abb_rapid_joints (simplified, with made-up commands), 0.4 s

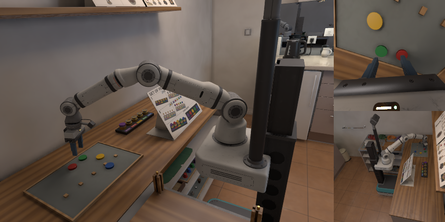R joints -32 57 57 -1 59 6, 686 383 83, 10 5 -99, -44 90 0, 55. Torso joints 484. Base. Camera -134 900 625, 47 -79 -40, -87 -48 -8
MoveAbsJ [-31.7,56.8,57.3,-0.9,59.5,5.9], v10, fine, tool0;
g_MoveTo 55.0;
Set_torso [484.1];
Set_base [0.0,0.0,0.0];

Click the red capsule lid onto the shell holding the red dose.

MoveAbsJ [-34.6,62.2,49.3,-0.2,61.4,3.0], v150, fine, tool0;
